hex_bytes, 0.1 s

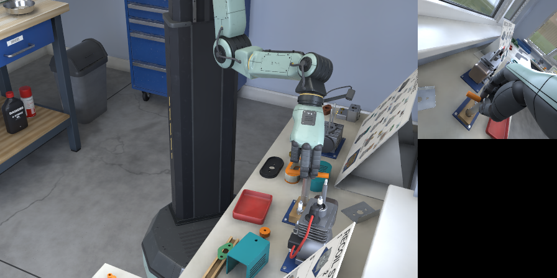R 263 749 1042, 0 100 -4, -26 -3 -97, 11, tips 20 40 149, 31 69 150, 8 71 150, -13 52 68. Camera 887, 0 53 85, 100 0 0

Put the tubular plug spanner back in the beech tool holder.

8037FC80F8007FD870FFF800800800800800800800800800800800800
